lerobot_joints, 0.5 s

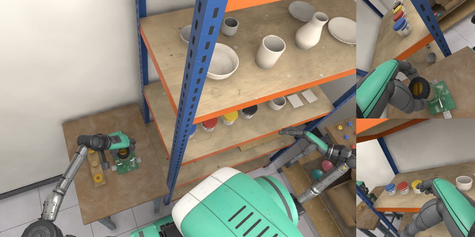R joints -3 29 85 125 -67 115 -149, 209 -407 1137, 18 80 -56, 98 -14 12, 96, tips 15 -12 123, 21 106 124, 4 106 125, -13 107 122, -28 104 102. L joints 105 65 -103 104 121 -59 -53, 462 185 973, 1 0 -100, -13 99 0, 51, tips 16 -13 124, 24 -78 125, 6 -79 126, -10 -42 56, -22 -41 51. Torso joints 265. Camera 29 196 2058, 41 -24 -88, -36 -93 8
{"right_j1.pos": -3.1, "right_j2.pos": 29.3, "right_j3.pos": 85.4, "right_j4.pos": 125.2, "right_j5.pos": -67.0, "right_j6.pos": 115.0, "right_j7.pos": -148.9, "right_grip.pos": 100, "right_thumb_x.pos": 15.0, "right_thumb_y.pos": -12.1, "right_thumb_z.pos": 123.0, "right_index_x.pos": 21.1, "right_index_y.pos": 105.7, "right_index_z.pos": 124.2, "right_middle_x.pos": 4.0, "right_middle_y.pos": 106.3, "right_middle_z.pos": 125.3, "right_ring_x.pos": -12.5, "right_ring_y.pos": 106.7, "right_ring_z.pos": 121.6, "right_little_x.pos": -28.1, "right_little_y.pos": 104.4, "right_little_z.pos": 102.2, "left_j1.pos": 104.6, "left_j2.pos": 64.7, "left_j3.pos": -103.1, "left_j4.pos": 104.2, "left_j5.pos": 121.0, "left_j6.pos": -58.7, "left_j7.pos": -53.2, "left_grip.pos": 53, "left_thumb_x.pos": 15.5, "left_thumb_y.pos": -12.7, "left_thumb_z.pos": 124.5, "left_index_x.pos": 24.1, "left_index_y.pos": -77.5, "left_index_z.pos": 125.2, "left_middle_x.pos": 5.9, "left_middle_y.pos": -79.0, "left_middle_z.pos": 125.6, "left_ring_x.pos": -10.4, "left_ring_y.pos": -41.9, "left_ring_z.pos": 56.4, "left_little_x.pos": -21.9, "left_little_y.pos": -41.1, "left_little_z.pos": 51.3, "t1.pos": 264.9}

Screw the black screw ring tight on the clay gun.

{"right_j1.pos": -3.0, "right_j2.pos": 29.5, "right_j3.pos": 85.5, "right_j4.pos": 125.1, "right_j5.pos": -66.9, "right_j6.pos": 115.0, "right_j7.pos": -148.7, "right_grip.pos": 100, "right_thumb_x.pos": 14.9, "right_thumb_y.pos": -12.0, "right_thumb_z.pos": 123.1, "right_index_x.pos": 21.1, "right_index_y.pos": 105.6, "right_index_z.pos": 124.3, "right_middle_x.pos": 3.9, "right_middle_y.pos": 106.3, "right_middle_z.pos": 125.3, "right_ring_x.pos": -12.6, "right_ring_y.pos": 106.7, "right_ring_z.pos": 121.6, "right_little_x.pos": -28.1, "right_little_y.pos": 104.4, "right_little_z.pos": 102.2, "left_j1.pos": 100.6, "left_j2.pos": 42.8, "left_j3.pos": -99.2, "left_j4.pos": 79.0, "left_j5.pos": 129.1, "left_j6.pos": -98.1, "left_j7.pos": -110.5, "left_grip.pos": 37, "left_thumb_x.pos": 14.3, "left_thumb_y.pos": -30.4, "left_thumb_z.pos": 122.2, "left_index_x.pos": 22.4, "left_index_y.pos": -68.4, "left_index_z.pos": 124.5, "left_middle_x.pos": 5.8, "left_middle_y.pos": -68.8, "left_middle_z.pos": 123.4, "left_ring_x.pos": -10.3, "left_ring_y.pos": -42.8, "left_ring_z.pos": 55.5, "left_little_x.pos": -21.9, "left_little_y.pos": -42.1, "left_little_z.pos": 50.3, "t1.pos": 263.6}
